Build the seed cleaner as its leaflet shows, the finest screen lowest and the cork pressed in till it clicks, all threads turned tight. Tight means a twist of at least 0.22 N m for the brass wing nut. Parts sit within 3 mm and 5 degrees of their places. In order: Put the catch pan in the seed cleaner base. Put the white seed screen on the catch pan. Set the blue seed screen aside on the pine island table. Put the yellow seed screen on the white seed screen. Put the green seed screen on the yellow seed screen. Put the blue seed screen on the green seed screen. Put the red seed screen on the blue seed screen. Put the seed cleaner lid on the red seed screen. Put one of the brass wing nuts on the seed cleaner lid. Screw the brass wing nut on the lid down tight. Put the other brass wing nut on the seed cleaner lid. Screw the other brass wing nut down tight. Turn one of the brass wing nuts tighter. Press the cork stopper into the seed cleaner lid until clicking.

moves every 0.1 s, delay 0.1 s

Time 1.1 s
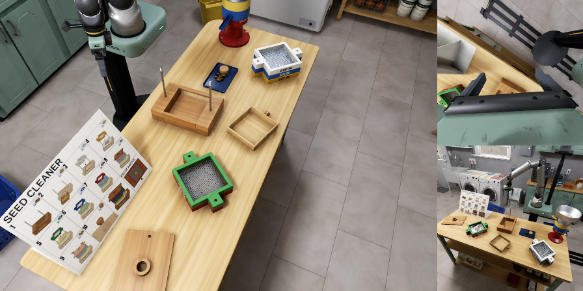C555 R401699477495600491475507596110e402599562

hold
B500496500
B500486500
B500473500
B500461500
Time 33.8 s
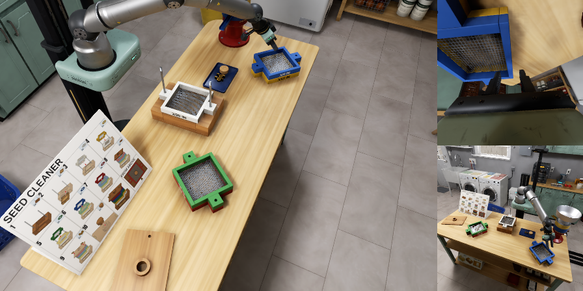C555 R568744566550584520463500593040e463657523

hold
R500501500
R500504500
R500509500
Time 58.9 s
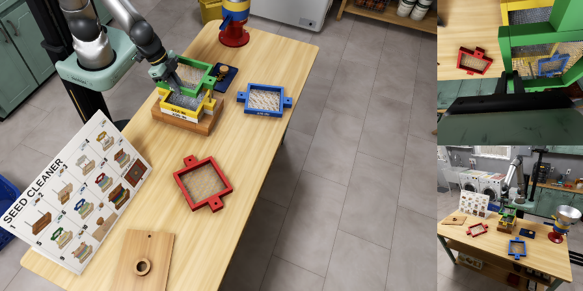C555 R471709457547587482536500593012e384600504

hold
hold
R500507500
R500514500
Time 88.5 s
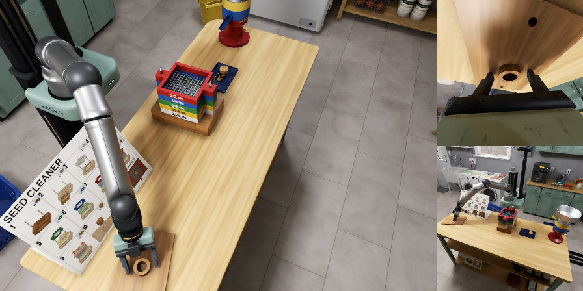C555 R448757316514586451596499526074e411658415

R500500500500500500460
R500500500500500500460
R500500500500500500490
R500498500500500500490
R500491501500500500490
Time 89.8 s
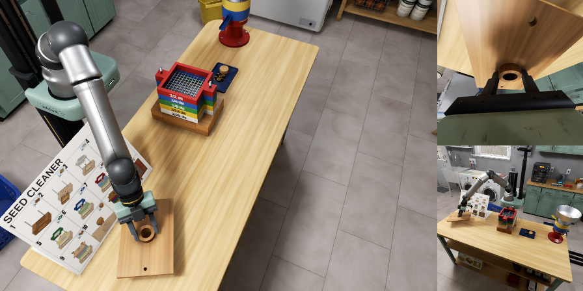C555 R453737341524586455589499546049e403629432

R510478550500488500500
R509477549500488500500
R509477549501488501500
R509477549501488500500
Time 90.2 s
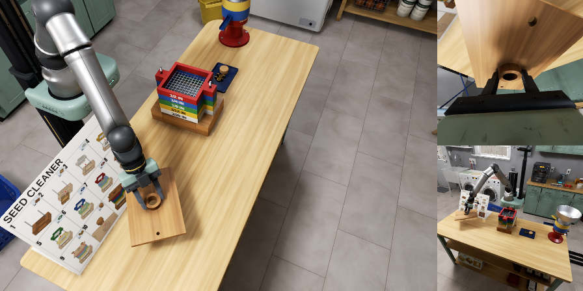C555 R456728361530586459581500559049e398619441

R509477549500489500500
R508476549500489500500
R509476550500488500500
R508477549500488500500
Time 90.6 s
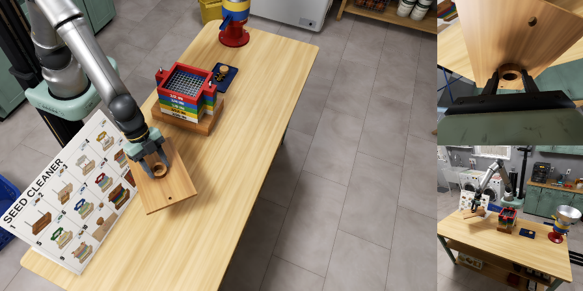C555 R460717385538586466567500574049e387607456

R509477549501488500500
R509477549501488500500
R508477549500489500500
R509476550500489500500
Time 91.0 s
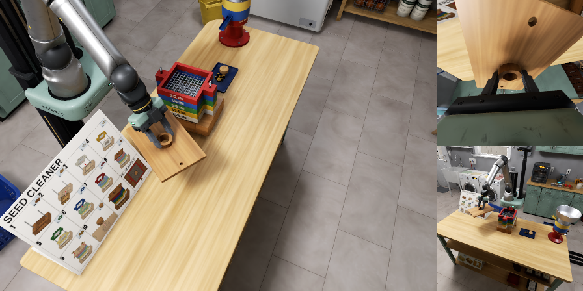C555 R464707407543586474552500585049e379602467

R509477550500488500500
R509480550500488500500
R509482551500488500500
R509486553501488500500
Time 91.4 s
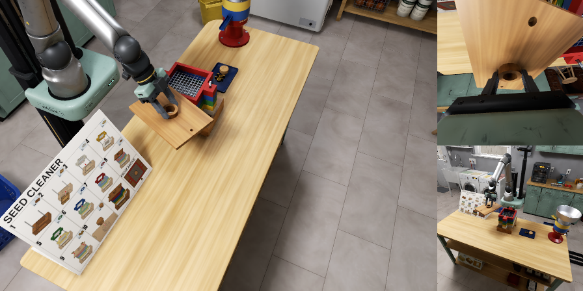C555 R467698427547586480538500592049e372599475

R508489554501488500500
R508493554500488500500
R509496554500488500500
R509498553500489500500
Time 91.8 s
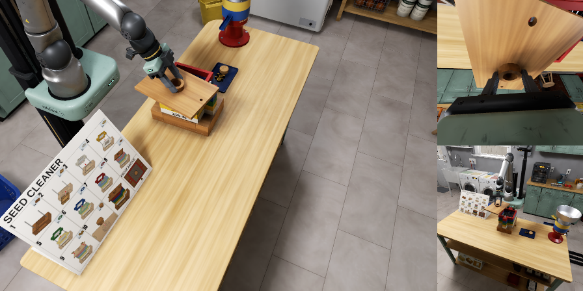C555 R471694451549586490521500598049e367598481

R508500551500489500500
R506506541500491500500
R504513528500494500500
R502516514501497499500
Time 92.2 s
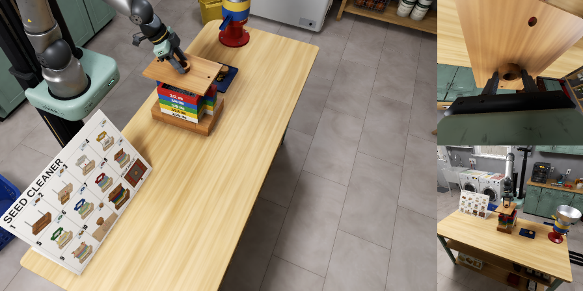C555 R474695474550587498504501600049e368598483

R500515505
R499509500
hold
R500499500
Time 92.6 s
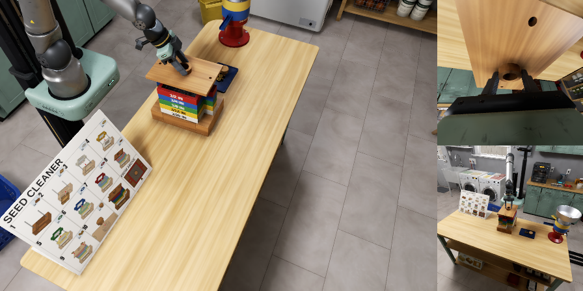C555 R475701476551586499502500600049e371598482

hold
hold
R499501499
R499503498
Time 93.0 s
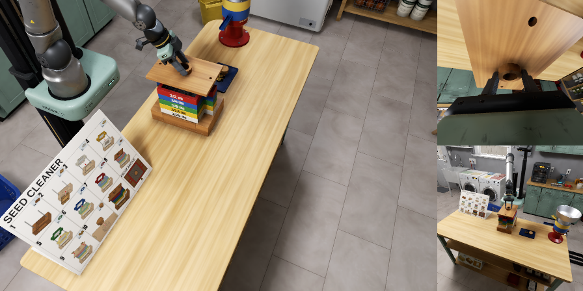C555 R475701476551586499502500600049e371598482

R500504499
R500504500
R499505500
R499505500
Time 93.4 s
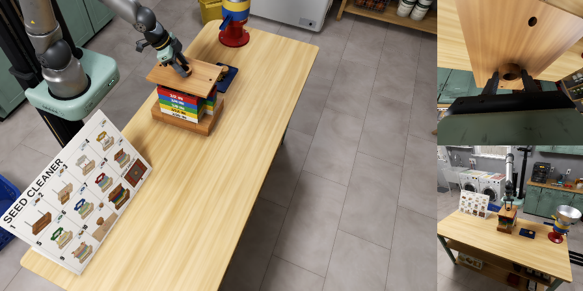C555 R475703476551586499502500600049e372599481

R500505500
R500504500
R500503500
R500503500
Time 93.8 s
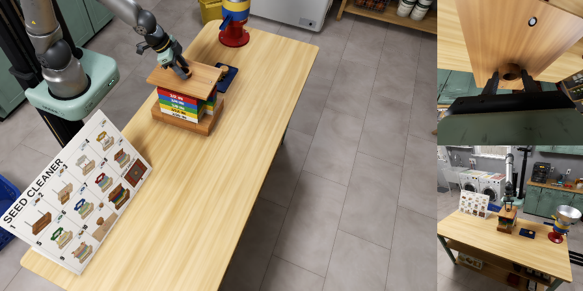C555 R475705476551586499502500600049e374599481

R500503500
hold
R499500500
hold
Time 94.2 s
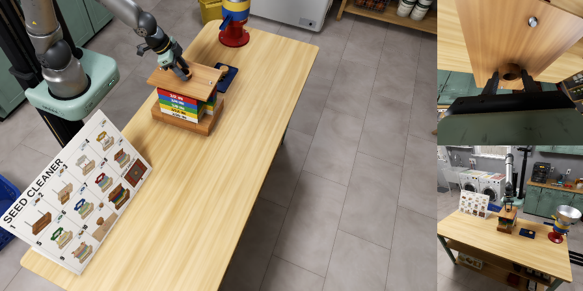C555 R474707476551586499502500600049e374599480

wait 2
R500501500
R500503500
R500504500
R500504500
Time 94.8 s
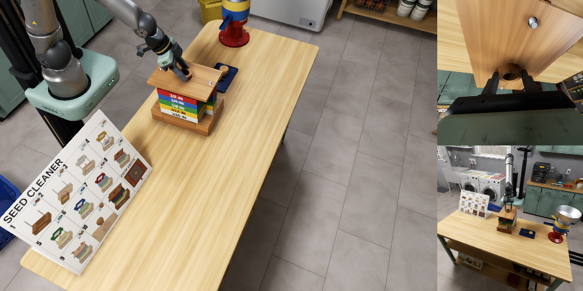C555 R475708476551586499502500600049e375599480

hold
hold
hold
R500500500500500500519
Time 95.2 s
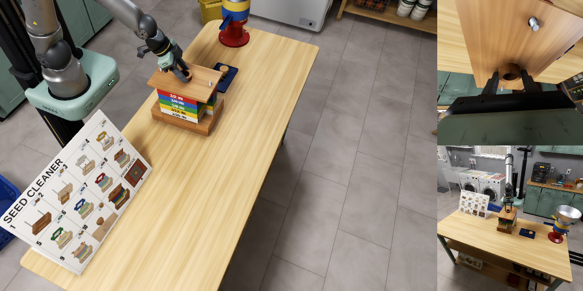C555 R475709476551586499502500600049e376599480

hold
hold
hold
R500496500
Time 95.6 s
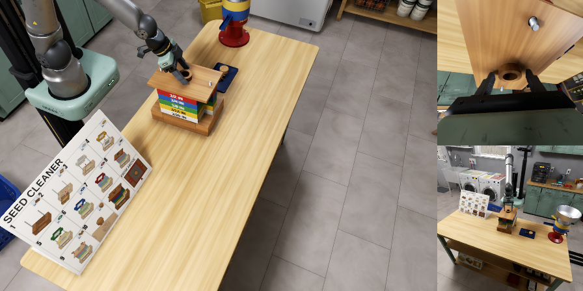C555 R475709476551586499502500600068e376599480

R500489501
R502482505500497501500
R508476513500494502500
R515477522499490504500
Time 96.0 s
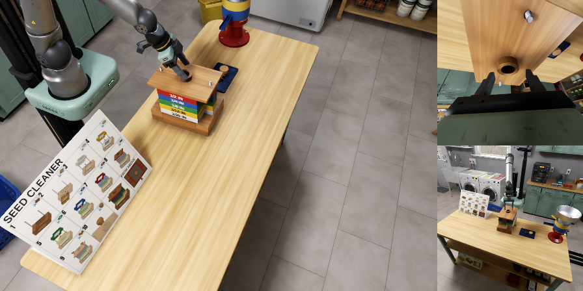C555 R475703477550587501499500600068e373599481

R519485531499486506500
R521492534499485507490
R521495534499484508500
R520500532499484507500
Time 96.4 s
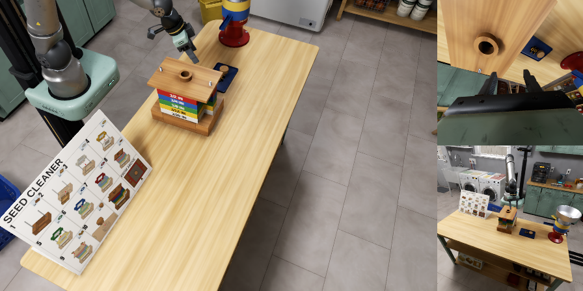C555 R484697491540591509478500598058e379600480

R518508529498484507500
R516515526497484507500
R514522523497484506500
R512529521497484506500
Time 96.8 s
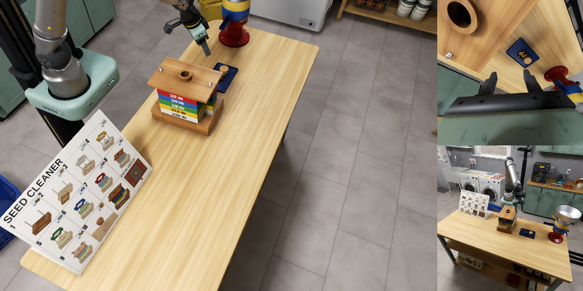C555 R492703505525596514452500588058e398607478

R511534519496484506500
R511536517496484505500
R510537516496484505500
R510537516495484505500
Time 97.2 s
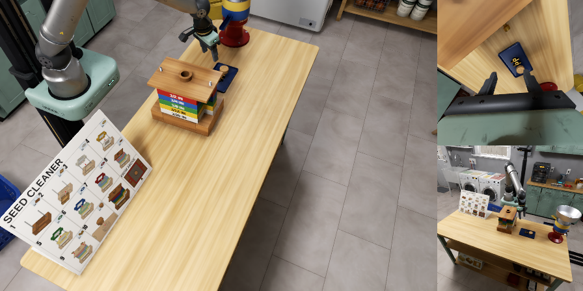C555 R496716512515598513434500575058e411615478

R511538517495484505500
R511538516494484504500
R511538515494484504500
R510537516494485503500
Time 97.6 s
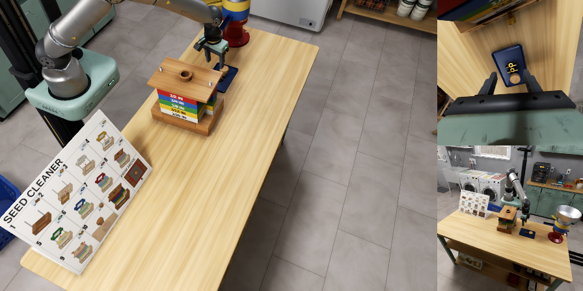C555 R501733519505600507417500556058e426627482

R510537514495487502500
R507532510496490502500
R504524505498495501500
R501514502
